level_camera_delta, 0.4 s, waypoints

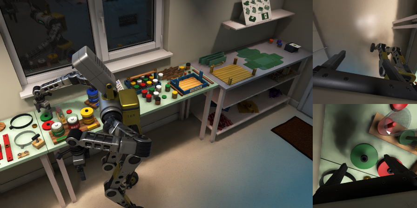R -854 1252 1461, 0 100 -1, 93 -1 -38, 110. L -338 972 733, 0 100 0, -24 0 97, 110. Base. Camera 1307, 1 62 79, 100 -1 0

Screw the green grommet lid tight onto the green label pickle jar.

R499539501500500500500 L500500500 B500500500
